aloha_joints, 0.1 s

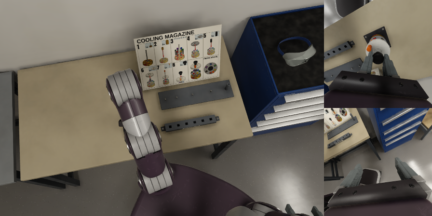R joints 94 19 28 130 57 45 13, 180 -362 249, 61 30 -73, 33 -94 -10, 94. L joints 45 35 9 124 0 12 -44, 284 415 185, 0 0 -100, -2 100 0, 30. Torso joints 874. Base. Camera -31 126 1396, 31 13 -94, 40 -92 0
[0.789, 0.613, 0.158, 2.158, -0.006, 0.209, -0.767, 0.32, 1.642, 0.330, 0.483, 2.271, 0.997, 0.781, 0.219, 1.00, 0.874, 0.000, 0.000, 0.000]

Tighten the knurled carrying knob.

[0.787, 0.612, 0.170, 2.150, -0.002, 0.206, -1.248, 0.23, 1.641, 0.330, 0.483, 2.272, 0.998, 0.781, 0.219, 1.00, 0.873, 0.000, 0.000, 0.000]
